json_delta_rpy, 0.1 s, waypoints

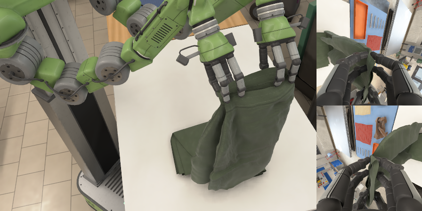R 675 -2 499, 59 -28 -76, -61 46 -64, 1, tips 18 -3 147, 18 14 147, -18 10 148, -18 -7 148. L 755 98 497, 48 -43 -77, 61 -46 64, 1, tips 19 8 144, 18 -9 144, -18 -9 144, -18 7 144. Base. Camera 897 -472 1064, -47 47 -75, 79 59 -13

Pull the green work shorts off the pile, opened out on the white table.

{"right": {"position": {"x": 6.0, "y": -8.0, "z": -20.0}, "rotation": {"roll": 0.0, "pitch": -0.2, "yaw": 0.0}, "grip": 0.00, "thumb": {"thumb_x": 0.1, "thumb_y": 30.2, "thumb_z": -20.8}, "index": {"index_x": 0.0, "index_y": -42.8, "index_z": -28.8}, "middle": {"middle_x": 0.0, "middle_y": -44.4, "middle_z": -32.6}, "ring": {"ring_x": 0.0, "ring_y": 41.7, "ring_z": -32.3}}, "left": {"position": {"x": 6.0, "y": -8.0, "z": -20.0}, "rotation": {"roll": 0.1, "pitch": -0.2, "yaw": 0.3}, "grip": 0.00, "thumb": {"thumb_x": -0.2, "thumb_y": -22.8, "thumb_z": -13.6}, "index": {"index_x": 0.0, "index_y": 34.6, "index_z": -23.1}, "middle": {"middle_x": 0.0, "middle_y": 33.4, "middle_z": -21.3}, "ring": {"ring_x": 0.0, "ring_y": -33.9, "ring_z": -22.3}}, "base": {"forward": -0.2, "left": 0.2, "turn_left": 0.0}}
